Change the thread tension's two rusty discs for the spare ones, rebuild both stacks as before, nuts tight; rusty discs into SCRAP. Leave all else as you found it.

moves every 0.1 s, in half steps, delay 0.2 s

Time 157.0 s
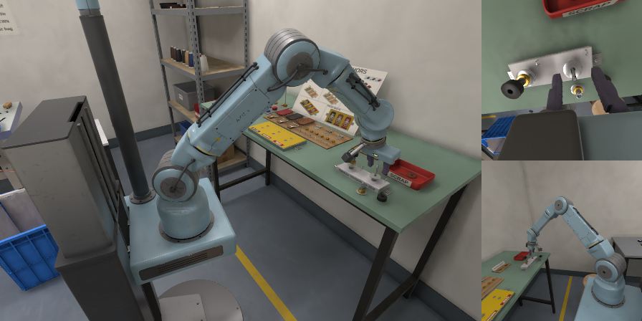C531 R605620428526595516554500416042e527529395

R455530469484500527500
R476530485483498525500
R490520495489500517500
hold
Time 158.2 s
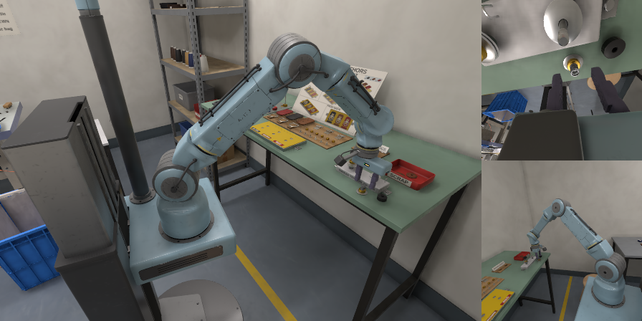C531 R593630419500600500554500416042e529531398

R501522497500500500500
R503508497
hold
hold
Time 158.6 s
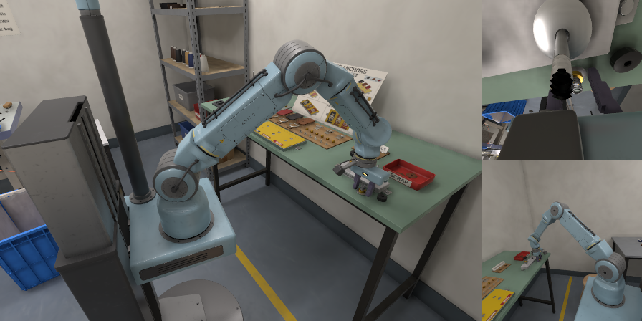C531 R593637419500600500554500416037e533535398

R500500500500500500494
hold
R500500500500500500495
hold
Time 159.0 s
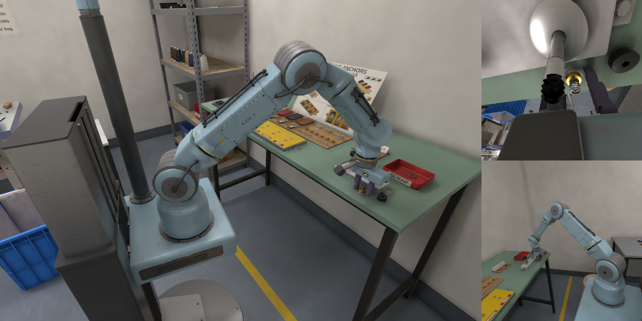C531 R594637418500600500554500416033e533535398

hold
R500486500
R500472500
R500458500
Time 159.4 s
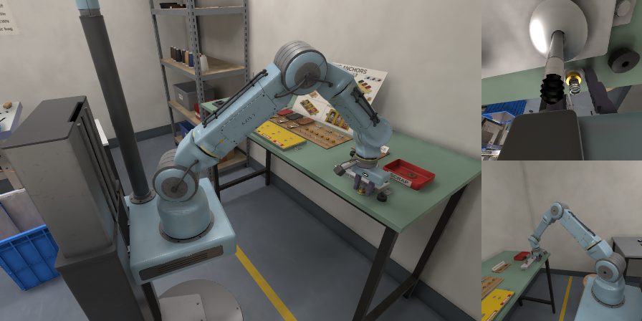C531 R593637418500600500554500416033e533535398

R501448502
R506440504
R511432507
R515438512
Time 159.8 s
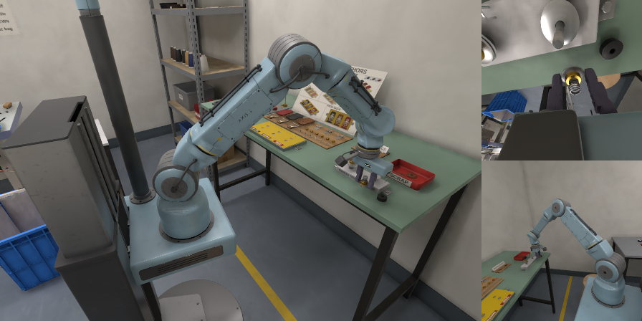C531 R594627419500600500554500416033e530531398

R523448518
R531468523
R536486526
R537496528
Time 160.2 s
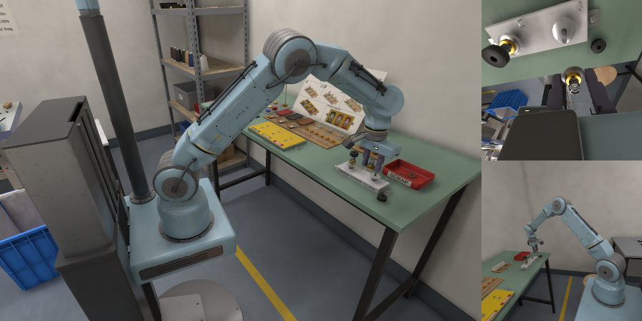C531 R598614422500600500554500416033e527529399

R532502525
R525506519
R515506512
R506504506
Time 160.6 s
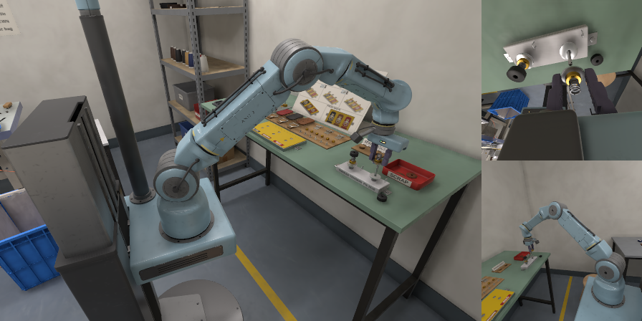C531 R605614427500600500554500416033e532534402

hold
hold
R500504500
R500508500
R500510500
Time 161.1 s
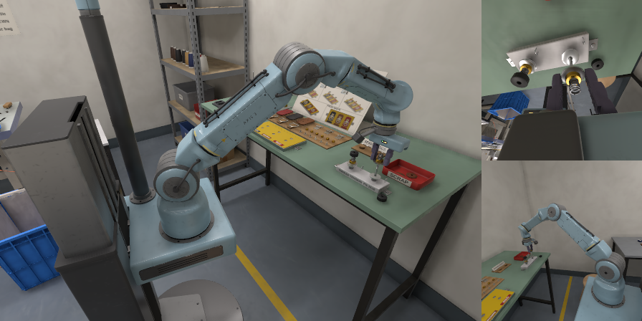C531 R606615428500600500554500416033e534536404

R500510500
R500508500
R500508500
hold
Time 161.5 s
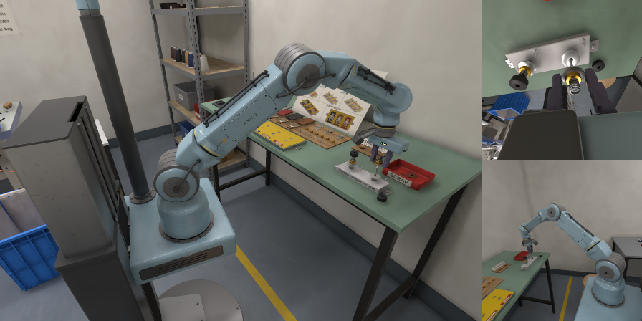C531 R606616428500600500554500416033e534537404

hold
hold
R500504500
R500506500
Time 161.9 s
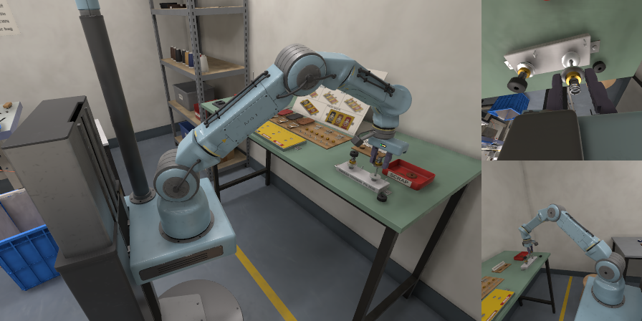C531 R606617428500600500554500416033e534537404

R500510500
R500510500
R500514500e506504492
R500518500
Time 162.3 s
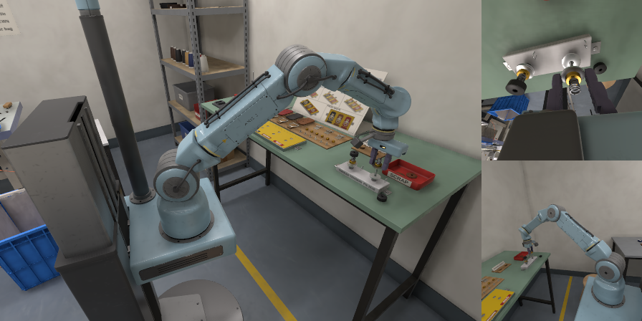C531 R606619428500600500554500416033e535538404

R500526500
R500538500
R502532499
R500516500500500500510
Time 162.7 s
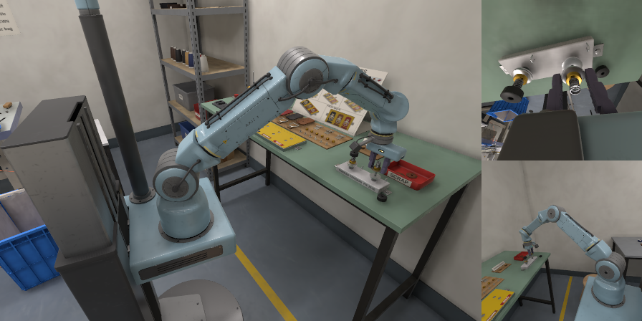C531 R606624428500600500554500416033e536539403

R500508500500500500505
hold
hold
hold
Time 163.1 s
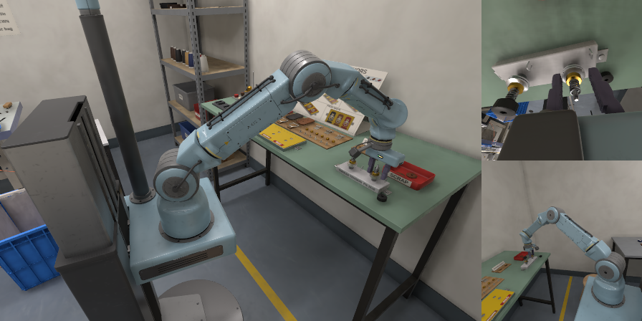C531 R606627428500600500554500416038e537541403

hold
R499490503
R499480503
R499466503
R500456500500500500496
R499448490
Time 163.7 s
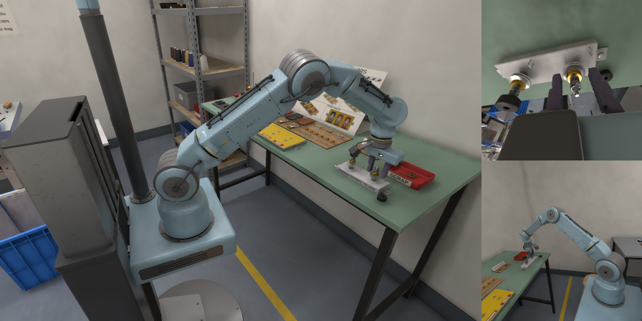C531 R606625428500600500554500416038e537540403

R498446475
R496464451
R495490430
R494526426
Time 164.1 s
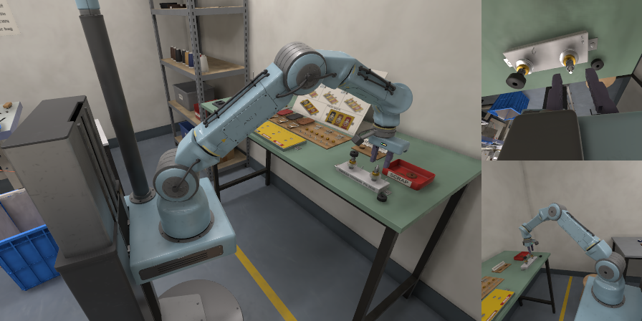C531 R606615426500600500554500416034e533536402

R496552434
R498566456
R498566475
R497554491
